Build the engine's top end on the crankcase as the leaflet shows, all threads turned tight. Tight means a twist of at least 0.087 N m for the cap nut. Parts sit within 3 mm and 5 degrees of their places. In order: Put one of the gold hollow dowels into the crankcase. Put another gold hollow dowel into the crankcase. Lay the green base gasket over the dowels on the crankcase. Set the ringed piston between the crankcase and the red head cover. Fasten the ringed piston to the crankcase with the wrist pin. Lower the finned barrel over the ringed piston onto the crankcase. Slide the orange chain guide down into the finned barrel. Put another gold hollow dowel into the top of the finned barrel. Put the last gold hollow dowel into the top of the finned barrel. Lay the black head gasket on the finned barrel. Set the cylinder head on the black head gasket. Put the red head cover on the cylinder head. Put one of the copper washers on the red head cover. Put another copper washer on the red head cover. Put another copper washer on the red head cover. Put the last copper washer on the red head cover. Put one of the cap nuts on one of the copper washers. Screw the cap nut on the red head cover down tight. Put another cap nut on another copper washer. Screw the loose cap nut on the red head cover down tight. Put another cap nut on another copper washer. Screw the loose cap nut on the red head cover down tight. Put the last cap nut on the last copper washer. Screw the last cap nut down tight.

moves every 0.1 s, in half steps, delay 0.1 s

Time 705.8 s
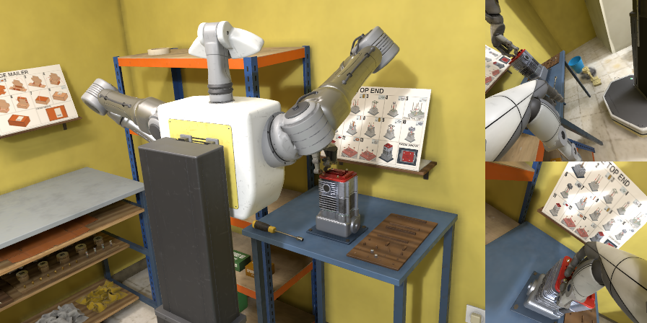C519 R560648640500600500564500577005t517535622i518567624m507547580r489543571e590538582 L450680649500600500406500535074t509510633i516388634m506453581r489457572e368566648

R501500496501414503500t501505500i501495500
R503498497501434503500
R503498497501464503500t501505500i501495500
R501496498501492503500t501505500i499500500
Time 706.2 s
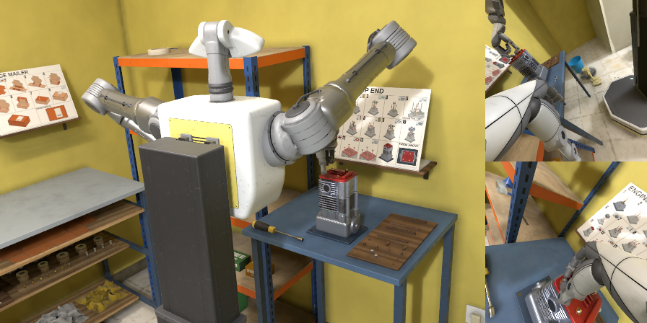C519 R560648640500600500510500599000t518540622i519562624m507547580r489543571e599535572 L451680649500600500406500535074t509510633i516388634m506453581r489457572e368566648

R499498496502524501500t501505500i499501500
R499500496500552500500t500503499i500497499e488516523
R501500498500578500500t500504498i501493497m500500498r500500498
R500500500500598500500t500503498m500500497r500500497e454520558
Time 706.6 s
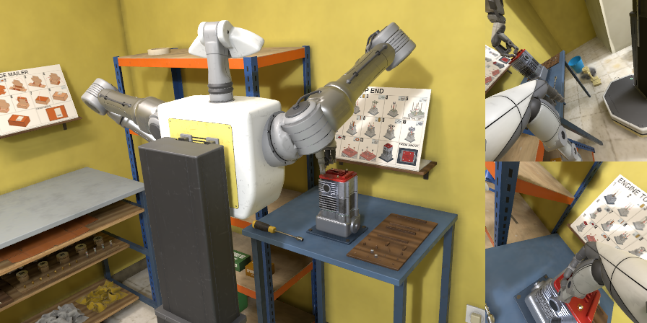C519 R560648640500600500544500590000t518542623i519562624m507547580r489543571e597537576 L450680649500600500406500535074t509510633i516388634m506453581r489457572e368566648

R498502499500604500500t500505498m500500496r500500497
R496502499501604498500t501507497i501495498m500500497r500500497
R497500497499604497500t501509496i501495498m500500497r500500497
R499500497498604499500e452538550
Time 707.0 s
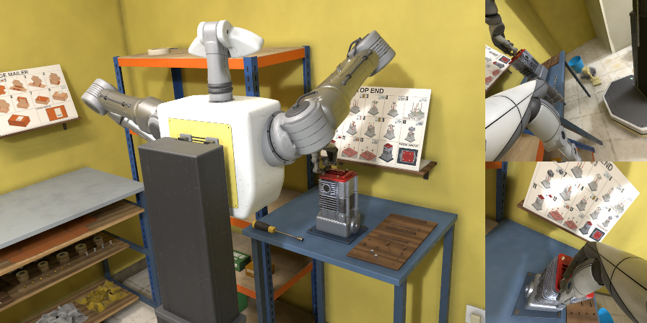C519 R560648640500600501594500533000t518541623i519561623m507547575r489544567e586543588 L450680649500600500406500535074t509510633i516388634m506453581r489457572e368566648

R499502497500604500500t501510496i501493497m500500497r500501497
R499502497501604498500
R500500500500604500500t501511496i501491496m500500497r500501498
R500502500500604500500t502512495i502490495m500500497r500501498
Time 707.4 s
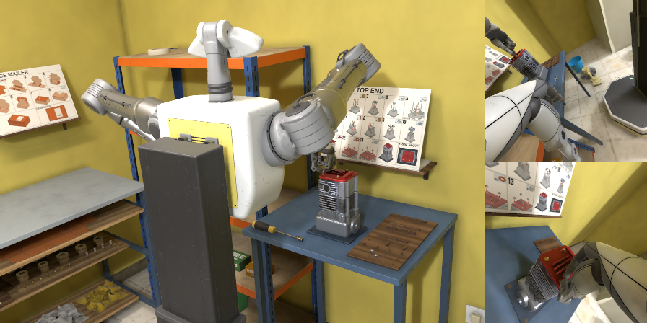C519 R559648640500600500590500457000t518541622i519561624m507547572r489545564e580552595 L450680649500600500406500535074t509510633i516388634m506453581r489457572e368566648

R501502498500606500500
R501502498500604500500t501513495i502489495m500501498r500501498
R503502499500604500500
R503502499502604501500t502513495m500501498r500501498
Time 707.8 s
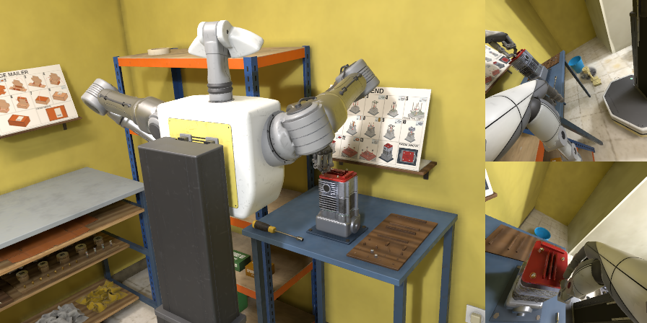C519 R559648641501600500533499406000t518542623i519561624m507548569r489546562e582564596 L450680649500600500406500535074t509510633i516388634m506453581r489457572e368566648

R503502499502604501500
R503502499500604500500e537536478
R503502497500604500500
R503502497502604501500
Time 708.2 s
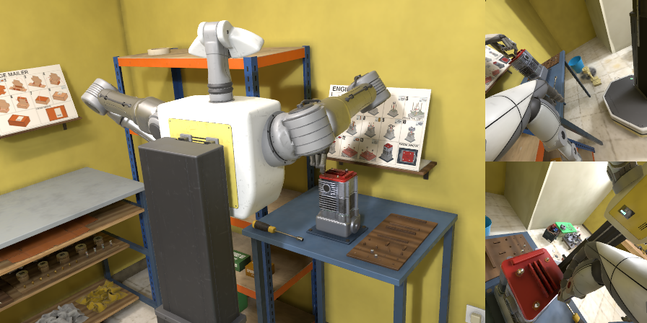C519 R559648641501600500457500410000t518542623i519561624m507548568r489546560e591571590 L450680649500600500406500535074t509510633i516388634m506453581r489457572e368566648

R503502497501604503500
R503502497499604502500
R504502495499604502500
R504502495502606501500e566488421
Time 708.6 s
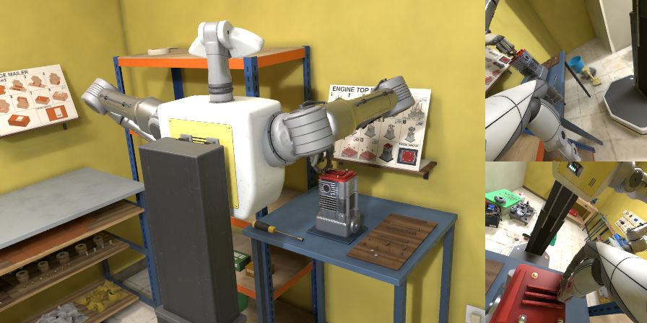C519 R560648641501600499409500458000t518542623i519561624m507548568r489546560e603573580 L451680649500600500406500535074t509510633i516388634m506453581r489457572e368566648

R502502494502606501500
R502502494501602503500
R502502494501586504500
R502502494501568503500t501509496i502491495
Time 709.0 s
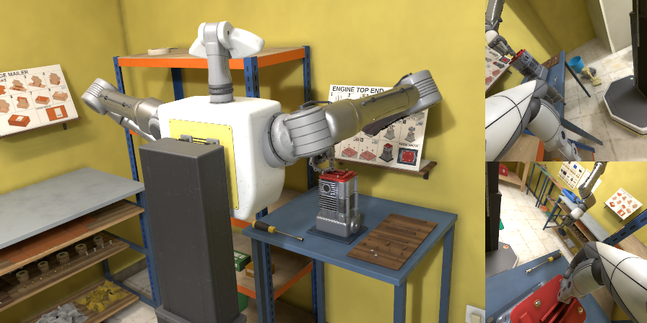C519 R560648641500600500408500538000t518542623i519561624m507548568r489546560e616566561 L451680649500600500406500535074t509510633i516388634m506453581r489457572e368566648

R499502496499544502500t500503499i500497499
R499502496499524502500t500499500i500501500
hold
Rt500499500i500502500
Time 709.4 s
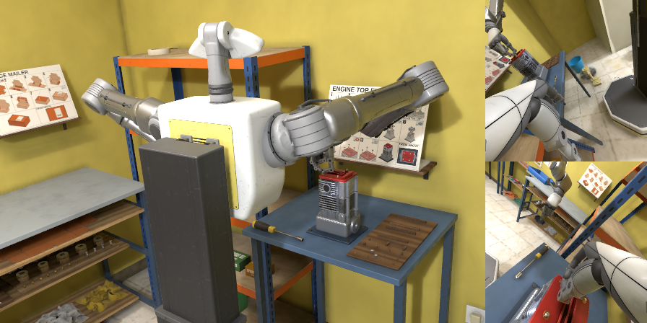C519 R560648641500600500418500557000t518541622i519561624m507548568r489546560e617562559 L450680649500600500406500535074t509510633i516388634m506453581r489457572e368566648

R501500496t500499500i500502500
Rt499496500i499504500
Rt499494500i499506500m500499504r500499503
R499498496500498500500i499504500m500499507r500498506
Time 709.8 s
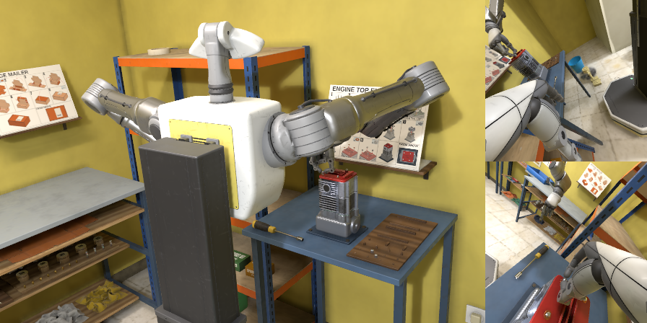C519 R560649641500600500418500558003t517538622i518566624m507548569r489546561e617562559 L451680649500600500406500535074t509510633i516388634m506453581r489457572e368566648

R499498496500476500500i500501500m500498508r500497507
R501498498500450500500m499500507r500498507
R500500500500426500500m499500505r500499505
R500498500500406500500i500499500
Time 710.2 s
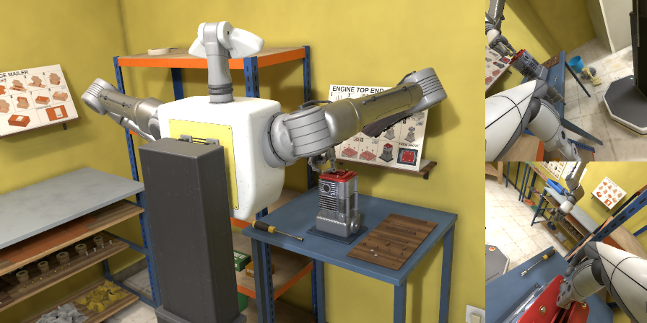C519 R560648641500600500404500526006t517535622i518567624m507547578r489543570e615568563 L450680649500600500406500535074t509510633i516388634m506453581r489457572e368566648

R498498499500398500500m500500502
R496498499498396499500r500500501
R497498497499394497500
R497496497499396497500
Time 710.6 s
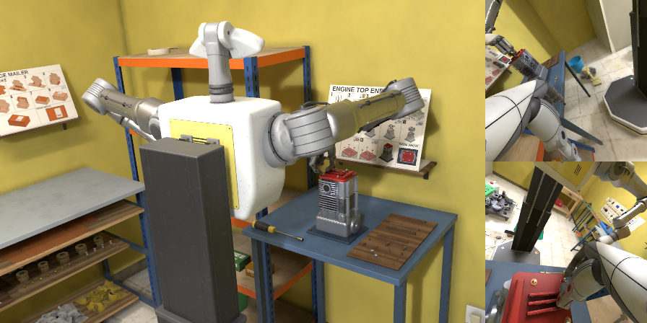C519 R560649641499600501413500450006t517535622i518567624m507546579r489543571e604574579 L450680649500600500406500535074t509510633i516388634m506453581r489457572e368566648

R499496496499396497500e421490573
R499498496499396497500
R499496497499396496500
R499498496499396496500
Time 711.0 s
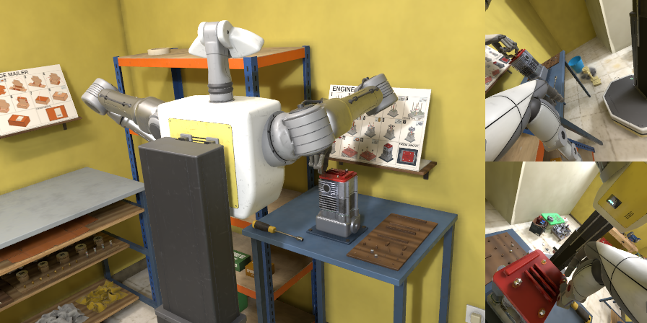C519 R559648641499600500474500403006t517535622i518567624m507546579r489543571e589570592 L450680649500600500406500535074t509510633i516388634m506453581r489457572e368566648

R499498496499396496500
R499498496499394497500
R500496494501394498500e466450514
R502496494501396498500
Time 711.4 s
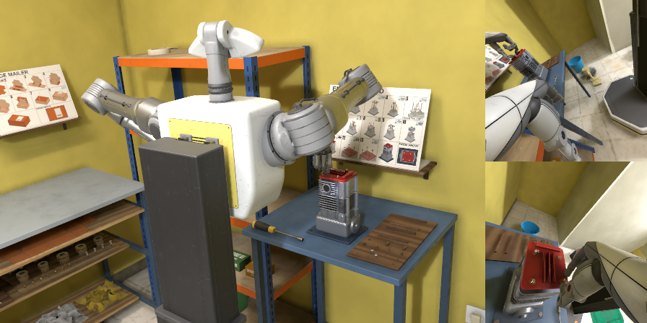C519 R559649640499600500551500414006t517535622i518567624m507546579r489543571e582562596 L450680649500600500406500535074t509510633i516388634m506453581r489457572e368566648

R502496494501396498500
R501496496501396498500
R501496496501396498500
R501496496503396499500
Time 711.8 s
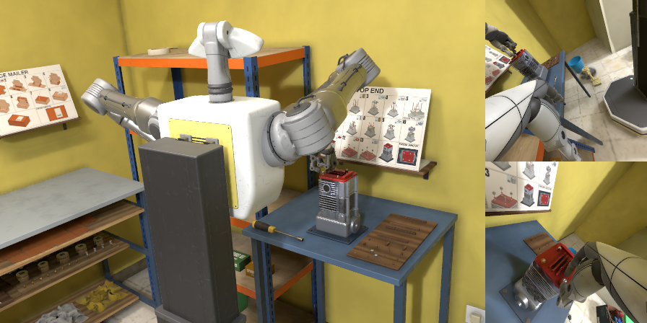C519 R560648640500600500597500477006t517535622i518567624m507546579r489543571e582550593 L450680649500600500406500535074t509510633i516388634m506453581r489457572e368566648

R501498496502398501500
R501498496500398500500e531458464
R501498496500398500500
R501498496502396501500
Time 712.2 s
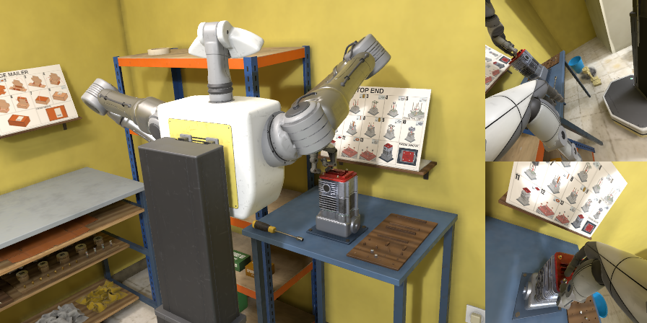C519 R560648640500600499585500552006t517535622i518567624m507546579r489543571e589541585 L450680649500600500406500535074t509510633i516388634m506453581r489457572e368566648

R504500495501396503500e555478440
R504498495501398503500t500502500i500498500
R501498496501412503500t501505500i501494500
R501498498501432503500t501505500e524486466
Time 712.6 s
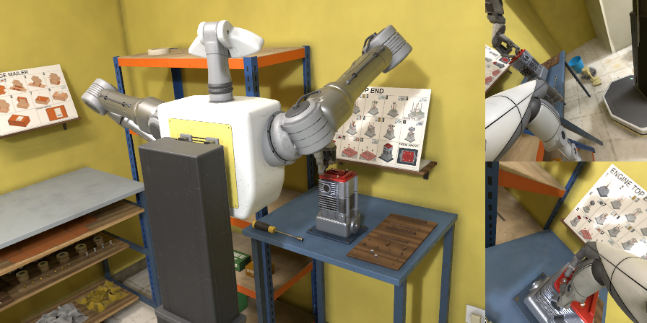C519 R560649640501600499534500594005t517535622i518566624m507547580r489543571e597538576 L451680649500600500406500535074t509510633i516388634m506453581r489457572e368566648

R503496499503460503500t501505500i501494500
R501496498501490503500t501505500i500500499
R499498496501522503500t501505500
R499500496501550503500t500502499i500497498e491518522
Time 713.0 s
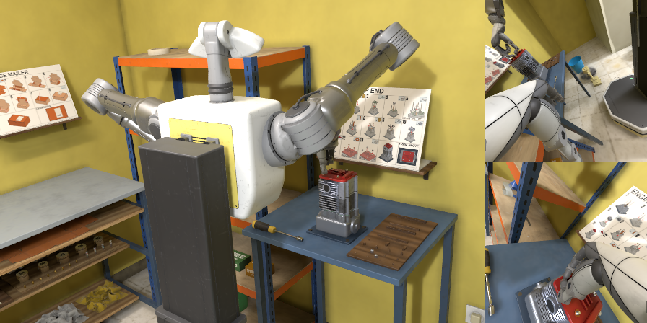C519 R560648640500600500516500599000t518541623i519562624m507547580r489543571e600537571 L450680649500600500406500535074t509510633i516388634m506453581r489457572e368566648

R501500496500576500500t501505498i501492498m500500499r500500499
R499500497500596500500t500504498m500500497r500500497
R496502499500602500500e445524564
R496502499498604499500t501507497i501494497m500500497r500500497
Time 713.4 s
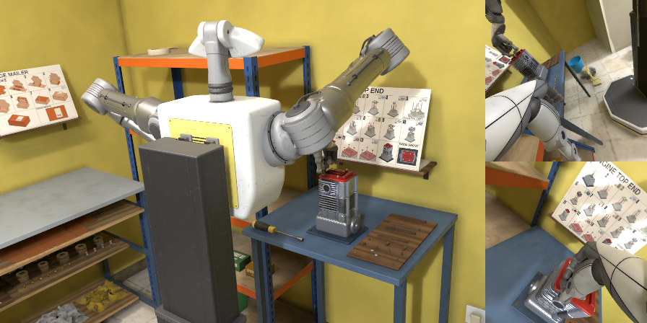C519 R560648640499600501573500568000t518540623i519560624m507547577r489543569e593541581 L451680649500600500406500535074t509510633i516388634m506453581r489457572e368566648

R497502497499604497500t501508497i501494497m500500497r500500497
R499502497499604497500t501509497i501493497m500500497
R499502497500604500500t501509496m500500497r500501497
R499502497500604500500t501510496i501492496m500500497
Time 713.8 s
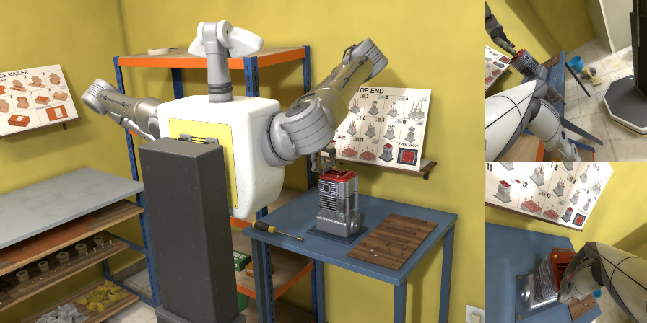C519 R560648640500600501600500496000t518541623i519560624m507547574r489543566e584549591 L450680649500600500406500535074t509510633i516388634m506453581r489457572e368566648

R498502499500604500500t501511495i501491495r500501498
R500502500500604500500t501512495m500501498r500501498
R500502500500604500500t501512495i502489495m500501498r500501498
R500502500500604500500t501513494i502489494m500501498r500501498e496552511
